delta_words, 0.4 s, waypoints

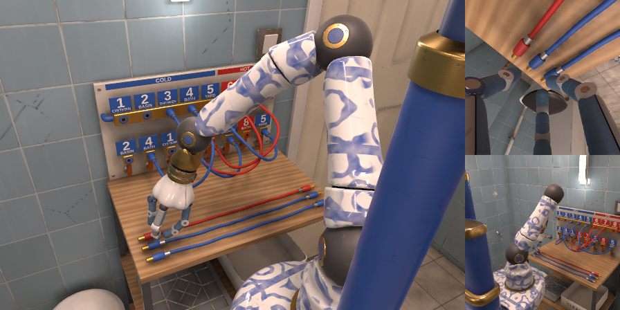R -138 608 611, -30 94 -14, 63 9 -77, 28, tips 0 -40 147, 12 7 147, -11 6 147. Base. Camera 675, 2 54 84, 100 -4 0

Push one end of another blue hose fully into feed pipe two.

R left 2 down 33 away 3 tipaway 0 close 13t500507500i493496500m506496499 B500500500
